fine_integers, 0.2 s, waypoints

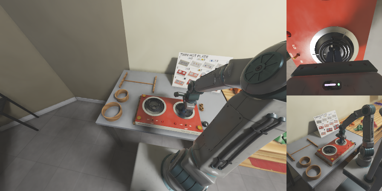R 418 -56 55, 0 0 -100, 100 0 0, 5. Base. Camera 1 163 633, 65 11 -75, 17 -99 0
41783,-5590,5486,22178,22208,6,532,0,0,0

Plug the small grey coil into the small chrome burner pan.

41667,-5506,4781,22190,22212,16,49,-1,0,3
